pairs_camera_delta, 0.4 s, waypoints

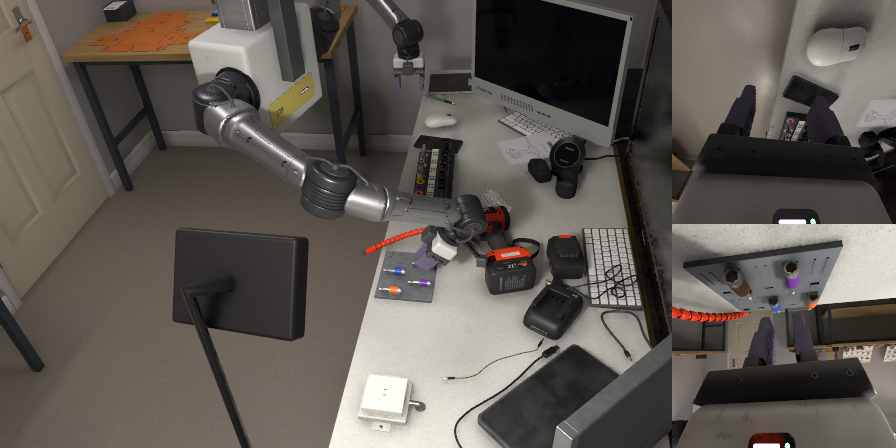R 213 84 1474, -46 59 67, -18 67 -72, 23. L 242 -453 2001, 12 77 62, 97 3 -22, 64. Base. Camera 1091, -12 -77 -62

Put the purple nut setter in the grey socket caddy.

R: position x=+3 y=+26 z=+3 rotation rx=-1.3 ry=-2.0 rz=+7.1 | L: position x=+0 y=+0 z=+0 rotation rx=-0.2 ry=-0.3 rz=-0.7 | base forward=+0 left=+0 turn_left=+0.0
